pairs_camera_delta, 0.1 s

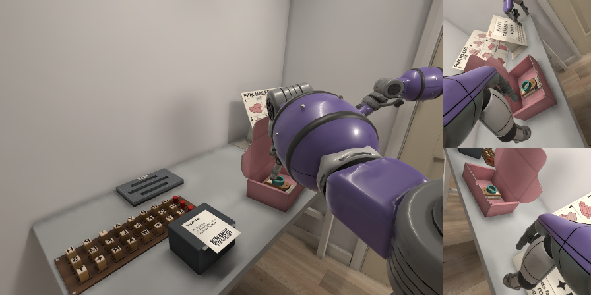R 482 -31 891, -1 92 40, -100 -3 6, 32, tips 15 15 124, 15 79 126, 6 43 74, -10 40 66. L 141 54 582, -20 83 52, -46 39 -80, 32, tips 15 -15 124, 15 -79 125, 6 -44 74, -10 -40 66. Base. Camera 449, 1 -92 -39

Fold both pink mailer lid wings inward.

R: position x=+0 y=+0 z=+0 grip=+1 thumb thumb_x=+0 thumb_y=+0 thumb_z=+0 index index_x=+0 index_y=+0 index_z=+0 middle middle_x=+0 middle_y=+0 middle_z=+0 ring ring_x=+0 ring_y=+0 ring_z=+0 | L: position x=+0 y=+0 z=+0 grip=+1 thumb thumb_x=+0 thumb_y=-1 thumb_z=+0 index index_x=+0 index_y=+0 index_z=+0 middle middle_x=+0 middle_y=+0 middle_z=+0 ring ring_x=+0 ring_y=+0 ring_z=+0 | base forward=+1 left=-11 turn_left=+0.8
